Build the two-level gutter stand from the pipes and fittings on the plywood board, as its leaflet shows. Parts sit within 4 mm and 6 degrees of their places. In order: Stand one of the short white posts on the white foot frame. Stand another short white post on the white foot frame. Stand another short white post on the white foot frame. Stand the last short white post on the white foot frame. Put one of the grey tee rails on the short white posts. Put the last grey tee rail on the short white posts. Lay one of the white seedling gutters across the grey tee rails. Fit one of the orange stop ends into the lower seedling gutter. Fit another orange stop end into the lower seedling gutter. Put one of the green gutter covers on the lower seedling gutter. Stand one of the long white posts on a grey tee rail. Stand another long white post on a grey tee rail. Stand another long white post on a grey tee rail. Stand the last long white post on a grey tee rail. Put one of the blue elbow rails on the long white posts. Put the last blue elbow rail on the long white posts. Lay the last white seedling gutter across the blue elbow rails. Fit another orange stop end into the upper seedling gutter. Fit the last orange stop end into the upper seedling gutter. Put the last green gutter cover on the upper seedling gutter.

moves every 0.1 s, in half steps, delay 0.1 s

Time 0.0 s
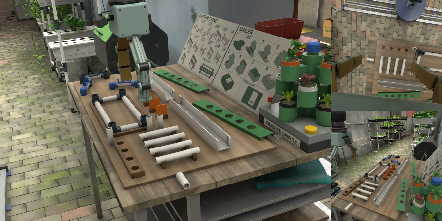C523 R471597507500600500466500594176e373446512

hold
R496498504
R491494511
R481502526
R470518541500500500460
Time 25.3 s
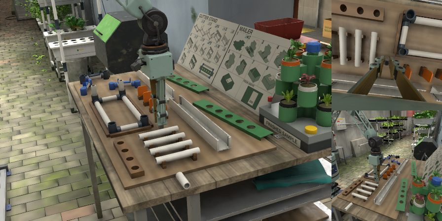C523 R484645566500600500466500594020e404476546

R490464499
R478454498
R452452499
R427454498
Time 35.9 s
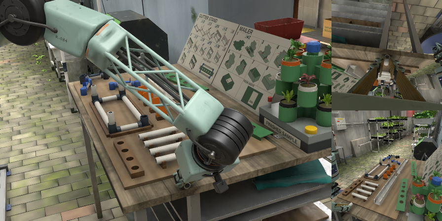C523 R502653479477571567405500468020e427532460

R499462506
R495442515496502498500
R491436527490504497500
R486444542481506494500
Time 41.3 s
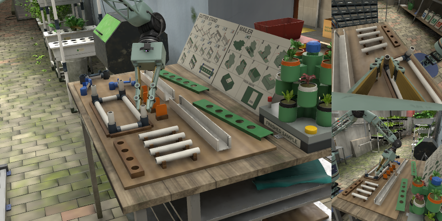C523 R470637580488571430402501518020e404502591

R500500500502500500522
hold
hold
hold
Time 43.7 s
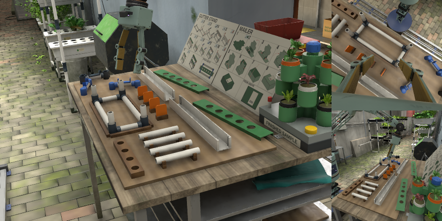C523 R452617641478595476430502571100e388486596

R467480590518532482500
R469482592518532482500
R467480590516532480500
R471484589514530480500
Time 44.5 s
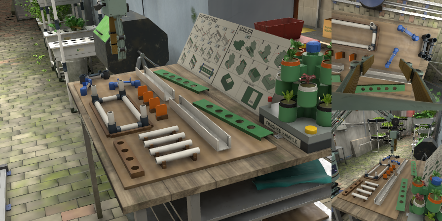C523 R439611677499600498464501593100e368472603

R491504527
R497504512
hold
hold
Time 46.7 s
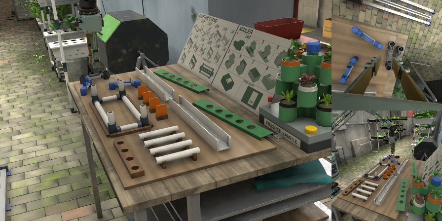C523 R403631715494599513460486590044e354481623

R496508504
hold
R500500500
hold
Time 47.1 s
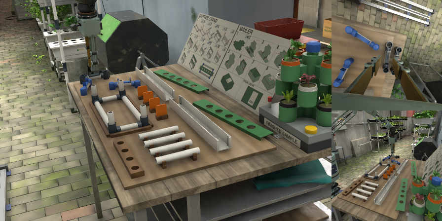C523 R401634717494599513460485590044e354483625

hold
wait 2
R500512502
R498526504
R497544506500498500500
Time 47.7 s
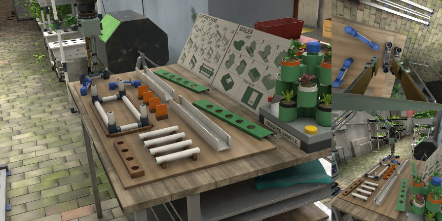C523 R401635717494599514460485590044e354483625

R497552506
R497550508
R497542506
R496530504
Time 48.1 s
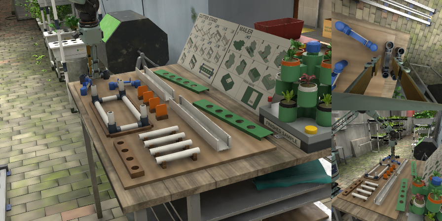C523 R400646719493599513459485590044e355489629

R498520502
hold
hold
R500500500
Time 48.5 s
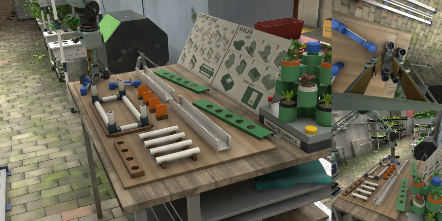C523 R400649719493599514459485590044e356491631

R500500500500500500460
R500500500500500500460
R500500500500500500460
R500500500500500500460
hold
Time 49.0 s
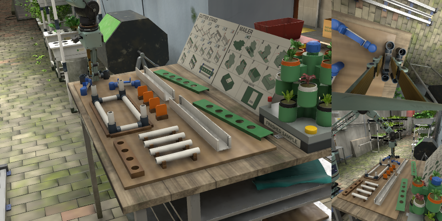C523 R400649719493599514459485590027e356491631

hold
R500498500
R500488500
R502470498
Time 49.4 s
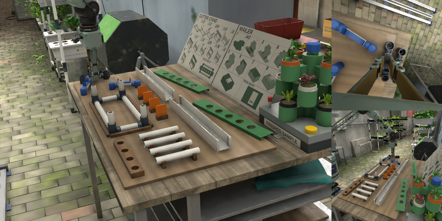C523 R400649719493599514459485590019e356491631

R507446485
R513426467
R520422442
R528432421
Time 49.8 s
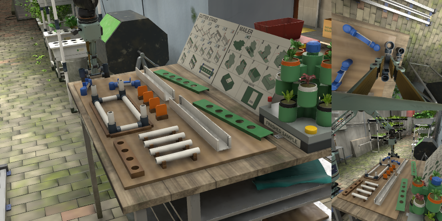C523 R402637715494599515459484590019e355484626

R535446408
R536454402498502502500
R538464398
R537472396496502500500
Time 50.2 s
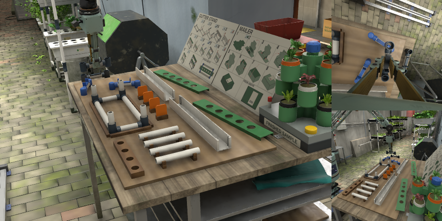C523 R409626695494599516460483590019e356471611

R539476395496502500500
R537478396496502500500
R537482394
R539486393496502500500
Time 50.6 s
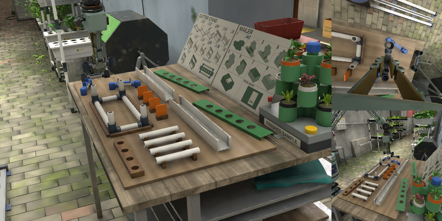C523 R417621673494599516461483590019e359462597

R539488391
R539490393496502500500
R539492393496502500500
R541494393496502500500
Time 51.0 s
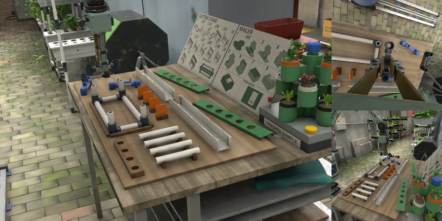C523 R425618651494599516462483591019e362456583

R539494391496502500500
R539496391496502500500
R539498391496502500500
R539500391496502500500
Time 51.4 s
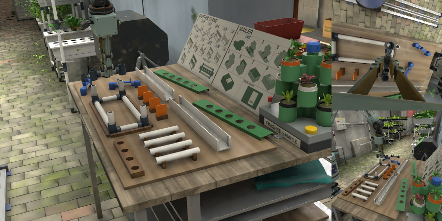C523 R434617628494598516464483592019e366452571

R541502391496502498500
R541504391496502498500
R539504391
R539506391496502500500
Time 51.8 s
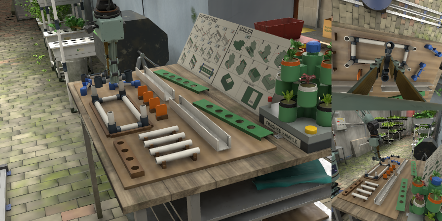C523 R442617605495599516465483592019e370450558

R539508391
R539510393496502498500
R538512398
R535516408
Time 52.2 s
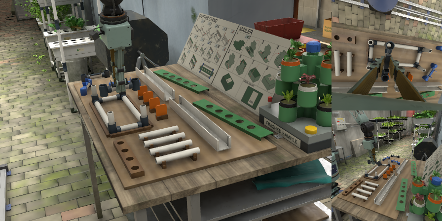C523 R450618583495599516466483593019e375450546

R527522429
R519526450
R509526475
R505522491
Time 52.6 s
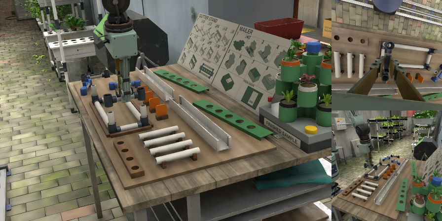C523 R455623570495599516466484593019e381453539

R500514500
hold
hold
hold
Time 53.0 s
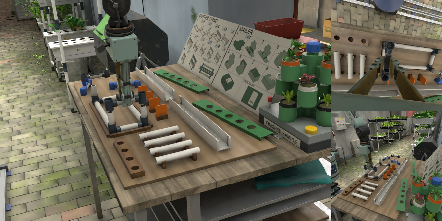C523 R455625569495599514466485593019e382454539

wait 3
R500502500
R500508500
R500512500
R500512500
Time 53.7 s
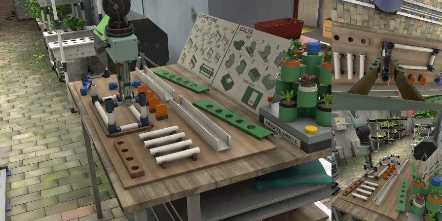C523 R455626569495599514466485593019e383454539

R500508500
R500508500
R500510500
R500510500
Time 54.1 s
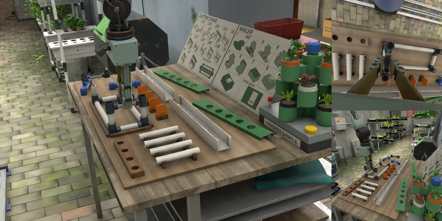C523 R456628569495599514466485593019e384455540

R500508500
R500508500
R500510500
R500512500
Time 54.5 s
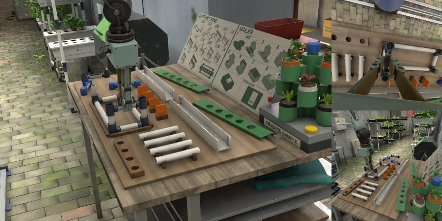C523 R455630569495599514466485593019e385456540

R500510500
R500506500
R500504500
hold
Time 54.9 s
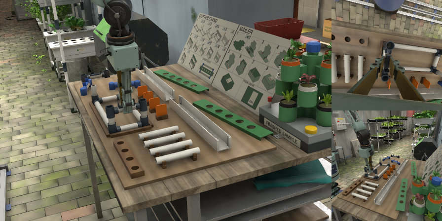C523 R456632569495599515466485593019e386457540

hold
hold
R500500500500500498524
hold
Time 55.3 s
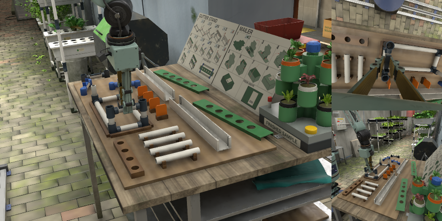C523 R456632569495599514466485593019e387458540

hold
hold
hold
hold
R500498500
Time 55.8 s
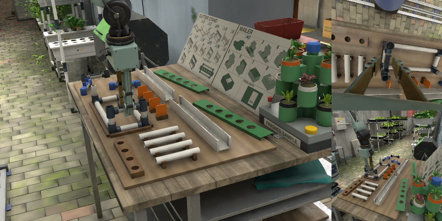C523 R455632569496599514466485593044e386457540

R500486498
R502470496
R502452498
R499442508
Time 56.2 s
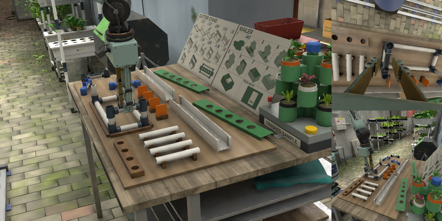C523 R456628569496599514466485593044e384456540

R486444536
R477456567
R469472592
R465484604
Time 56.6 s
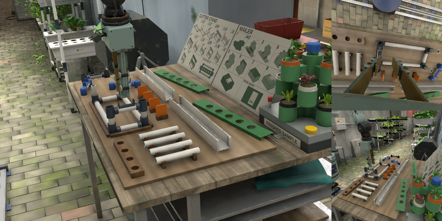C523 R452617578496599514466485593044e377450542

R463492608
R463496608498500500500
R465500608
R465504610498498500500
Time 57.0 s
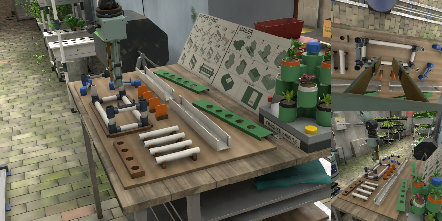C523 R444616601496599511466488593044e371449554

R465506608
R463508608500498500500
R463510608500498498500
R463512608
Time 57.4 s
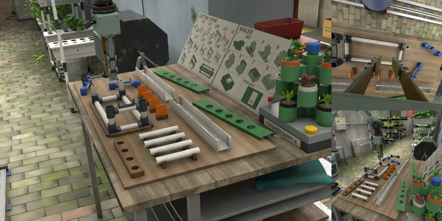C523 R437617624497600509465491593044e367452568

R463512608500500500500
R465512608500500500500
R465514608500498500500
R465514606500498498500
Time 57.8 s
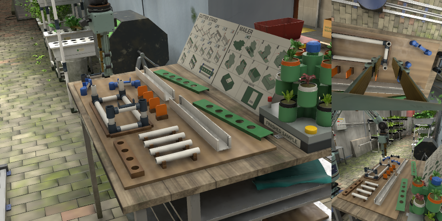C523 R429619647497600506465494593044e364456583

R465516606
R463516608500500498500
R465516606500498500500
R465518608500498500500
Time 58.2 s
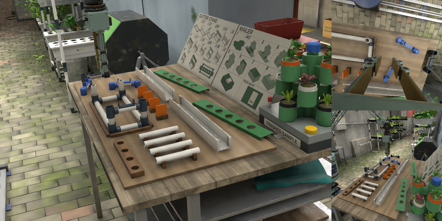C523 R421622670499600503464496593044e360463598

R465520606500500498500
R463520608500500498500
R463522608500498498500
R465522606
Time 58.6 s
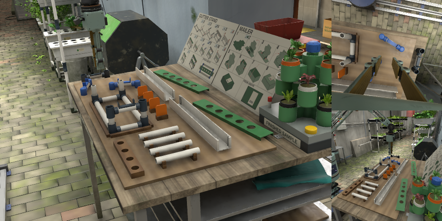C523 R413626693499600500463499593044e356472613

R465522606502498498500
R467522606502500498500
R467526604502500500500
R468526598
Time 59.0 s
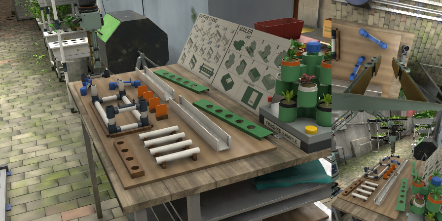C523 R405631715500600498463502593044e352485628

R474524581
R479520565
R488516541
R492512523
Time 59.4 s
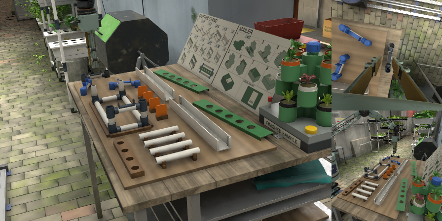C523 R399636731500600498462502593044e349498639

R499506508
hold
hold
hold
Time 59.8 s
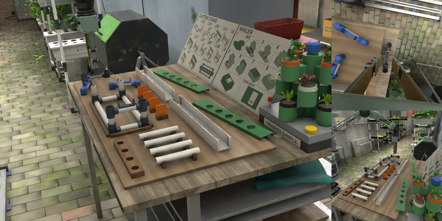C523 R399637733500600499462501593044e349500641

hold
hold
hold
R500510502
R500522502
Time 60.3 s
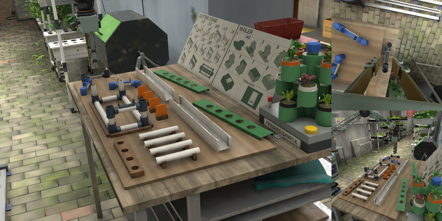C523 R399637733500600500462500593044e349499640

R500540500
R500550500
R500550500
R500540500
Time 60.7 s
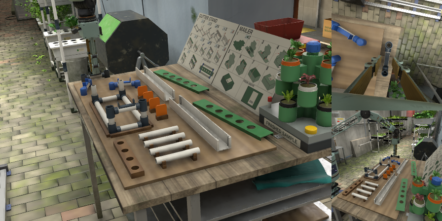C523 R399646733500600500462500593044e350503642

R500526498
R500518500
R500510500
R500502500
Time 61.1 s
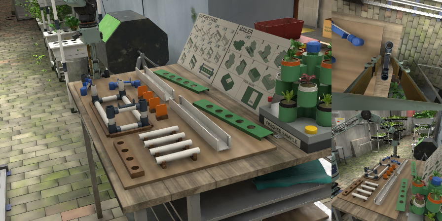C523 R399651733500600500462500593044e351506644

hold
R500498500500500500460
R500500500500500500460
R500500500500500500460
R500500500500500500465
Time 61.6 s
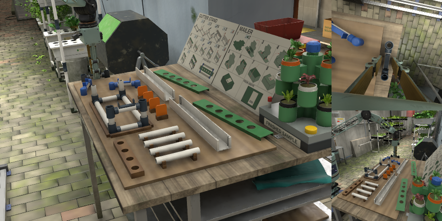C523 R399651733500600500462500593035e351506644

hold
hold
R500498500
R500488500
R502476496
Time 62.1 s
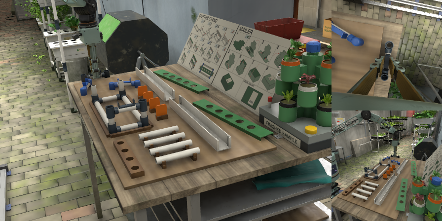C523 R399651733500600500462500593020e351506644

R506458479
R514446458
R521440435
R526448419
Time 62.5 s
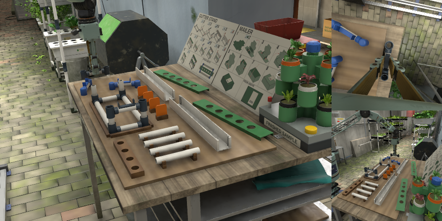C523 R400643729500600500462500593020e351499639

R529456409
R530458404496502500500
R532462404
R532466404496502500500
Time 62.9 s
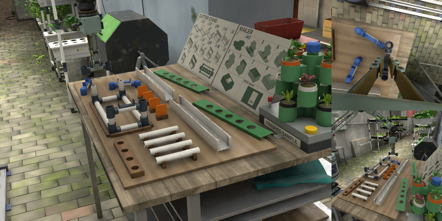C523 R406633711501600502463499593020e353484626

R532470402496502502500
R530472402
R532474402496502500500
R534474402
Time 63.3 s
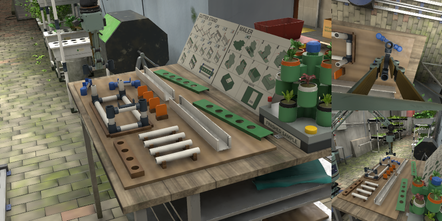C523 R413627690500600502464498593020e356472613

R532476400
R534480400496502500500
R534482400
R532486400
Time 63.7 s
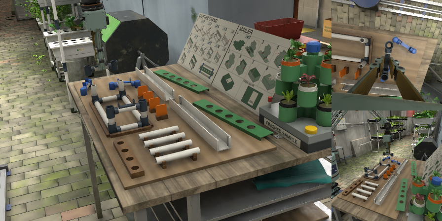C523 R420622669501600502465498594020e358463600

R529490411
R528496421
R520508442
R512518463496500500500
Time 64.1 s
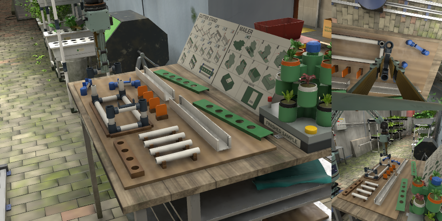C523 R426619650500600502466499594020e361457588

R508524483
R504520496
R500512500
hold
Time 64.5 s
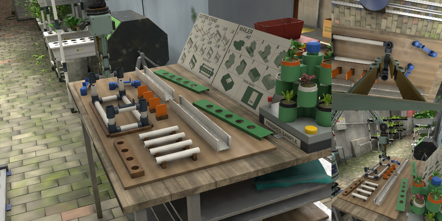C523 R428624645500600500465500594020e363459588

hold
hold
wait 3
R500502500
R500506500
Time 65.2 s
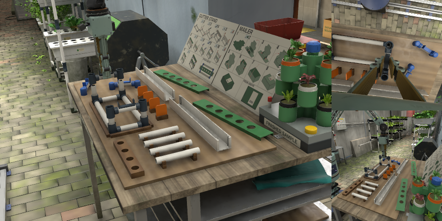C523 R428624645500600500465500594020e363459588

R500510500
R500512500
R500510500
R500510500
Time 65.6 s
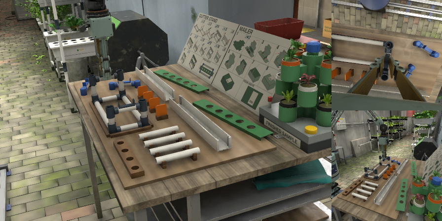C523 R428626645500600500466500594020e364460588

R498510500
R500510500
R500510500
R500510500
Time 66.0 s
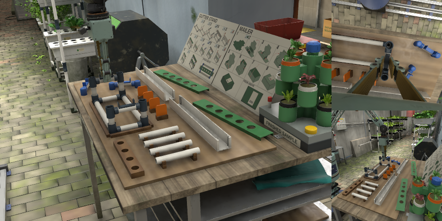C523 R428628645500600500466500594020e365461589

R500510500
R500508500
R500508500
R500506500
